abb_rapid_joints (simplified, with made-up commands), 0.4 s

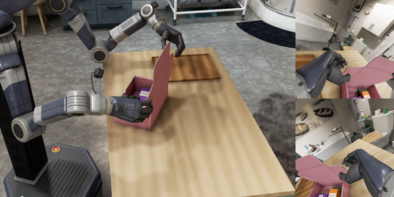R joints 38 35 -22 93 63 -71 35, 588 -187 1050, 20 88 -42, 97 -23 0, 27, tips 15 25 124, 21 67 126, 4 68 125, -13 68 122, -28 69 109. L joints 18 35 2 89 55 -79 27, 600 171 1050, 16 -89 -43, -98 -18 0, 29, tips 15 -24 124, 21 -69 125, 4 -68 125, -13 -67 122, -27 -72 109. Torso joints 573. Base. Camera 871 -1087 1783, -23 76 -61, 96 29 1
T_ROB_R: MoveAbsJ [38.0,35.1,-22.3,93.1,62.8,-71.2,34.7], v10, fine, tool0;
T_ROB_R: g_MoveTo 27.5;
T_ROB_R: Set_thumb [15.0,24.8,124.2];
T_ROB_R: Set_index [20.6,66.8,125.7];
T_ROB_R: Set_middle [3.7,67.8,125.4];
T_ROB_R: Set_ring [-12.7,68.3,121.8];
T_ROB_R: Set_little [-28.0,69.3,108.9];
T_ROB_L: MoveAbsJ [17.8,35.5,2.4,89.4,54.8,-79.2,27.4], v10, fine, tool0;
T_ROB_L: g_MoveTo 29.2;
T_ROB_L: Set_thumb [15.2,-24.4,124.0];
T_ROB_L: Set_index [21.1,-69.2,125.2];
T_ROB_L: Set_middle [3.9,-67.9,125.3];
T_ROB_L: Set_ring [-12.7,-67.5,121.9];
T_ROB_L: Set_little [-27.3,-71.6,109.4];
Set_torso [573.5];
Set_base [0.0,0.0,0.0];

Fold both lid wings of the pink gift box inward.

T_ROB_R: MoveAbsJ [35.6,33.5,-23.3,93.6,60.0,-68.2,36.0], v60, fine, tool0;
T_ROB_R: g_MoveTo 12.4;
T_ROB_R: Set_thumb [15.1,30.1,124.2];
T_ROB_R: Set_index [20.6,56.8,125.7];
T_ROB_R: Set_middle [3.7,58.0,125.6];
T_ROB_R: Set_ring [-12.7,59.9,121.8];
T_ROB_R: Set_little [-27.0,61.0,108.9];
T_ROB_L: MoveAbsJ [15.3,33.9,1.5,89.8,53.3,-76.0,28.1], v60, fine, tool0;
T_ROB_L: g_MoveTo 17.5;
T_ROB_L: Set_thumb [15.3,-29.3,124.1];
T_ROB_L: Set_index [21.1,-62.5,125.2];
T_ROB_L: Set_middle [3.9,-59.5,125.4];
T_ROB_L: Set_ring [-12.7,-57.4,121.9];
T_ROB_L: Set_little [-27.4,-63.7,109.4];
Set_base [-0.2,0.0,0.0];
